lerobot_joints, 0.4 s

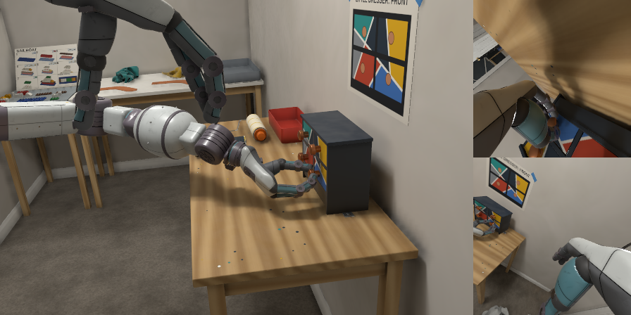R joints 148 57 -72 111 84 -97 52, 687 -249 414, 0 0 -100, 100 0 0, 119, tips 21 -14 152, 30 130 154, 6 130 155. L joints 107 51 -80 92 49 -14 -84, 994 218 87, 100 1 1, -1 88 48, 17, tips 22 -39 153, 33 -76 154, 9 -77 154. Torso joints 275. Base. Camera 749 -716 536, 7 92 -38, 99 -10 -7
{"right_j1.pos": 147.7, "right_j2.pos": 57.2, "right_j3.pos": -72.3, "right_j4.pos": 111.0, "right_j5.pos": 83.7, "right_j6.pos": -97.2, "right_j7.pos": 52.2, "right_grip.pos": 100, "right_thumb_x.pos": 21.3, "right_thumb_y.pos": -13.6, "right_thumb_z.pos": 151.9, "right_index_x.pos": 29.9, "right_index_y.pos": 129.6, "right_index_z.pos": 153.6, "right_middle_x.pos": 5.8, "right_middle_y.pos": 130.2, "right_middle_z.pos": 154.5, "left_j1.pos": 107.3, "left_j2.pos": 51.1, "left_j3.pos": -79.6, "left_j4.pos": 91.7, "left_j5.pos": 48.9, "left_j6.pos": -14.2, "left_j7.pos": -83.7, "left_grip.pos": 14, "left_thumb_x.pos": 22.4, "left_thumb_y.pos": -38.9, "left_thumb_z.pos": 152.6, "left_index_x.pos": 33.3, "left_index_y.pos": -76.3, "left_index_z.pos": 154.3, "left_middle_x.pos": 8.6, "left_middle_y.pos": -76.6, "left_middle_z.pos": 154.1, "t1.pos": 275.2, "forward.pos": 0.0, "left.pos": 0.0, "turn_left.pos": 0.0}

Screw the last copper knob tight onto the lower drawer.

{"right_j1.pos": 147.6, "right_j2.pos": 57.1, "right_j3.pos": -72.3, "right_j4.pos": 111.0, "right_j5.pos": 83.6, "right_j6.pos": -97.1, "right_j7.pos": 52.2, "right_grip.pos": 100, "right_thumb_x.pos": 21.2, "right_thumb_y.pos": -13.5, "right_thumb_z.pos": 151.9, "right_index_x.pos": 30.0, "right_index_y.pos": 129.5, "right_index_z.pos": 153.6, "right_middle_x.pos": 5.7, "right_middle_y.pos": 130.2, "right_middle_z.pos": 154.5, "left_j1.pos": 120.2, "left_j2.pos": 45.9, "left_j3.pos": -92.9, "left_j4.pos": 93.6, "left_j5.pos": 40.7, "left_j6.pos": -43.5, "left_j7.pos": -100.6, "left_grip.pos": 0, "left_thumb_x.pos": 24.5, "left_thumb_y.pos": -68.8, "left_thumb_z.pos": 141.3, "left_index_x.pos": 31.6, "left_index_y.pos": -61.8, "left_index_z.pos": 149.0, "left_middle_x.pos": 7.5, "left_middle_y.pos": -62.3, "left_middle_z.pos": 147.7, "t1.pos": 275.2, "forward.pos": 0.0, "left.pos": 0.0, "turn_left.pos": 0.0}
